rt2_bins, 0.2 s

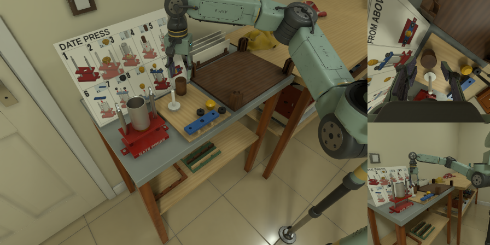R 777 -31 106, 0 0 -100, -95 -31 0, 57. Base. Camera 331 482 575, 44 -51 -74, -78 -62 -4

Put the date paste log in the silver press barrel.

0 128 128 117 128 128 128 139 128 128 128
